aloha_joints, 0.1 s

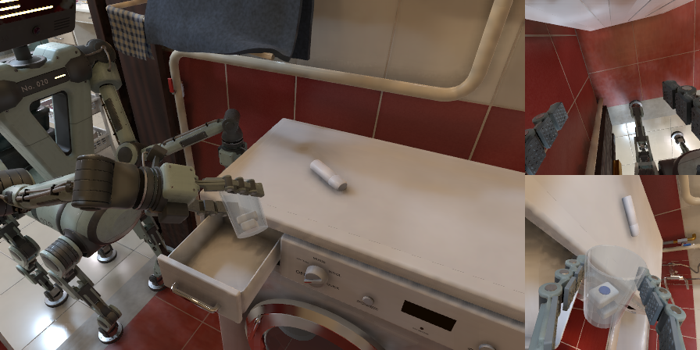R joints 74 15 -16 45 72 -78 70, 836 -126 950, 46 75 -48, 65 8 76, 64. L joints 40 -23 27 89 -38 -115 -27, 587 215 652, 0 0 -100, 0 -100 0, 116. Torso joints 245. Camera 1104 -528 1342, -40 71 -58, 88 48 -1
[0.700, -0.407, 0.467, 1.553, -0.667, -2.011, -0.466, 1.00, 1.297, 0.265, -0.277, 0.778, 1.248, -1.370, 1.221, 0.55, 0.245]

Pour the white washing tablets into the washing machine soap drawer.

[0.700, -0.407, 0.467, 1.553, -0.668, -2.012, -0.466, 1.00, 1.314, 0.291, -0.298, 0.737, 1.229, -1.369, 1.053, 0.46, 0.245]
